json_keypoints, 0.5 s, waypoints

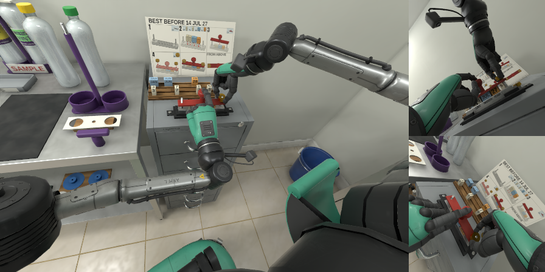R 479 -336 922, 1 -1 -100, 98 19 1, 9, tips 16 30 124, 16 64 125, 7 44 69, -10 42 62, -22 41 56. L 475 -256 895, 86 -25 -45, -44 10 -89, 0, tips 32 -78 94, 29 -110 121, 6 -40 64, -10 -37 59, -22 -38 55. Base. Head -31 40. Camera 157 -43 1224, 51 -40 -76, -50 -86 10
{"right": {"points": [478.2, -335.0, 1042.3, 465.2, -339.0, 922.2, 493.4, -333.6, 922.4], "thumb": [15.9, 30.3, 124.4], "index": [16.2, 63.7, 125.5], "middle": [6.7, 44.3, 68.7], "ring": [-9.6, 41.8, 62.2], "little": [-21.8, 40.6, 55.9]}, "left": {"points": [371.9, -225.9, 948.9, 470.2, -254.9, 885.7, 479.0, -257.0, 903.5], "thumb": [32.4, -78.4, 94.2], "index": [28.7, -110.1, 121.0], "middle": [5.7, -40.1, 63.7], "ring": [-10.0, -37.5, 59.2], "little": [-21.8, -37.6, 54.8]}, "base": [0.0, 0.0, 0.000], "head": [-0.541, 0.698]}

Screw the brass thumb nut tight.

{"right": {"points": [478.9, -336.9, 1041.9, 463.5, -340.3, 921.7, 497.0, -334.1, 922.0], "thumb": [5.4, 27.8, 123.9], "index": [24.4, 67.1, 125.5], "middle": [6.7, 44.2, 67.9], "ring": [-9.6, 41.8, 61.8], "little": [-21.6, 40.6, 56.0]}, "left": {"points": [373.3, -226.0, 943.7, 470.5, -254.0, 878.4, 479.6, -256.4, 896.1], "thumb": [32.4, -78.4, 94.0], "index": [26.0, -86.0, 125.6], "middle": [5.7, -40.2, 64.0], "ring": [-10.1, -37.3, 59.2], "little": [-21.9, -37.4, 55.6]}, "base": [-0.1, -0.2, -0.001], "head": [-0.540, 0.697]}
